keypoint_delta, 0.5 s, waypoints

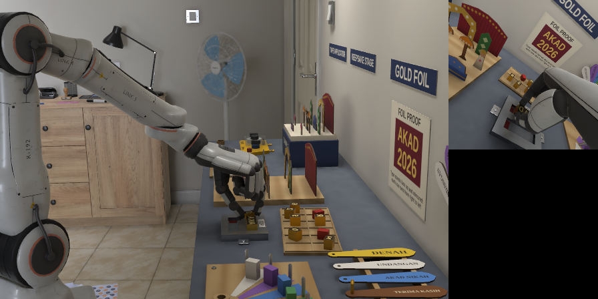R 43 455 1260, 20 98 2, 98 -20 1, 6, tips 22 48 176, 22 87 178, 10 65 89, -14 61 79, -31 59 72. Base. Camera 1298, -1 23 97, 100 3 0

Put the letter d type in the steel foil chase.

R519502497475501501463509500t503525491i505474490m500499501r500500500l501500500 B500500500
